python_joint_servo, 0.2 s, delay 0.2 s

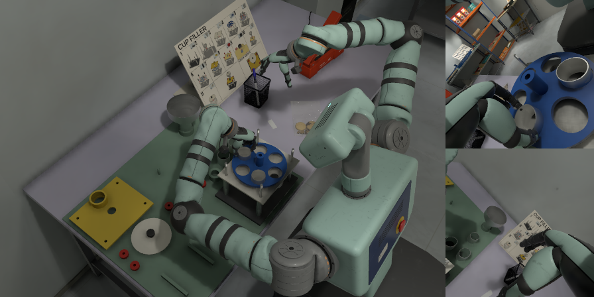R joints 150 93 -104 123 -111 90 -147, 475 -240 1096, 0 0 -100, 100 0 0, 81, tips 13 -10 103, 18 89 104, 3 90 105. L joints 88 26 -48 87 132 -102 -12, 459 -68 917, 0 1 -100, 50 87 1, 25, tips 13 -13 105, 12 -64 105, 5 -37 53. Torso joints 149. Base. Camera -29 643 1993, 40 -49 -78, -78 -62 -1
right.servo_j([2.626, 1.617, -1.822, 2.145, -1.944, 1.567, -2.563])
right.gripper.move(0.081)
right.move_thumb(0.013, -0.010, 0.103)
right.move_index(0.018, 0.089, 0.104)
right.move_middle(0.003, 0.090, 0.105)
left.servo_j([1.532, 0.458, -0.845, 1.516, 2.312, -1.787, -0.218])
left.gripper.move(0.025)
left.move_thumb(0.013, -0.013, 0.105)
left.move_index(0.012, -0.064, 0.105)
left.move_middle(0.005, -0.037, 0.053)
torso.move(0.149)
base.move(0.000, 0.000, 0.000)

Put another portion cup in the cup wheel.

left.servo_j([1.532, 0.457, -0.845, 1.513, 2.311, -1.787, -0.219])
left.gripper.move(0.031)
left.move_thumb(0.013, -0.008, 0.104)
left.move_index(0.012, -0.069, 0.105)
